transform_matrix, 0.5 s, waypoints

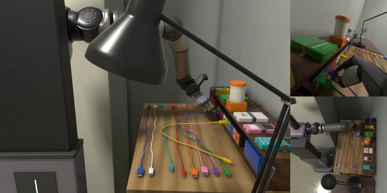R 157 -635 44, -7 -61 -79, -100 1 9, 3, tips 14 29 104, 13 52 106, 6 38 53, -8 36 47. Base. Camera -808 -350 392, 96 1 -28, 0 -100 -1
matrix: 0.046 -0.996 -0.075 0.157 -0.792 0.009 -0.611 -0.635 0.609 0.087 -0.788 0.044; gripper: 0.003; thumb: 0.014 0.029 0.104; index: 0.013 0.052 0.106; middle: 0.006 0.038 0.053; ring: -0.008 0.036 0.047
base: 0.000 0.000 0.000

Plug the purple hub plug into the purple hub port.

matrix: 0.004 -1.000 -0.026 0.156 -0.786 0.013 -0.618 -0.644 0.618 0.023 -0.786 0.046; gripper: 0.000; thumb: 0.018 0.062 0.085; index: 0.021 0.015 0.083; middle: 0.005 0.038 0.054
